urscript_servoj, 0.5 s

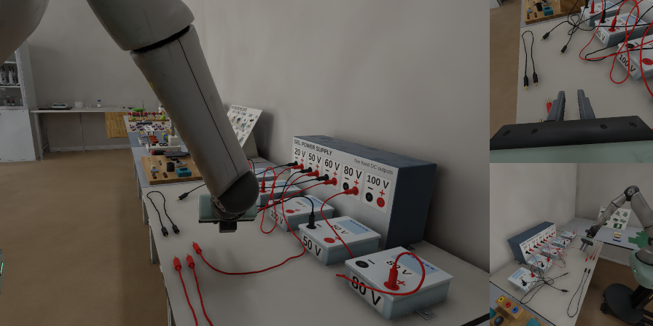R joints 42 43 29 116 62 39 41, 546 24 83, 33 73 -60, 91 -42 -1, 22. Torso joints 502. Base. Camera 236 -508 375, 55 80 -25, 83 -56 3
servoj([0.7284, 0.7433, 0.5129, 2.0264, 1.0861, 0.6731, 0.7077])
rq_move(205)
set_torso([0.502])
set_base([0.000, 0.000, 0.0000])

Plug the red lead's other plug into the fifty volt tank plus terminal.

servoj([0.7330, 0.7960, 0.4436, 2.0384, 0.8890, 0.7797, 0.6104])
set_base([0.000, 0.000, -0.0001])
